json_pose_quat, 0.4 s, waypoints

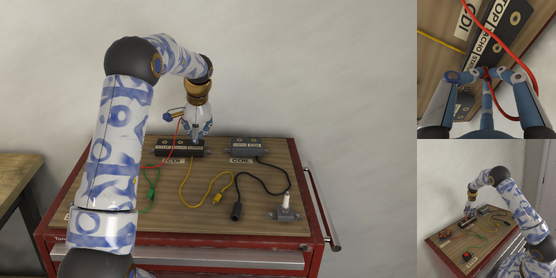R 642 -103 50, 25 6 -97, 97 -2 25, 8, tips 0 -13 145, 9 7 144, -9 7 144. Base. Camera -281 -185 620, 85 4 -53, 5 -100 0
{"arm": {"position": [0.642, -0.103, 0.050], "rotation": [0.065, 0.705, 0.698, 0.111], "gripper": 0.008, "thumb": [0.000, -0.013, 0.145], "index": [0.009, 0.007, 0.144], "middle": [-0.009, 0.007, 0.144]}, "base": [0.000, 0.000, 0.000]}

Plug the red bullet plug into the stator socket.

{"arm": {"position": [0.642, -0.103, 0.052], "rotation": [0.062, 0.705, 0.698, 0.108], "gripper": 0.000, "thumb": [0.000, 0.003, 0.136], "index": [-0.010, -0.005, 0.131], "middle": [0.010, -0.006, 0.131]}}
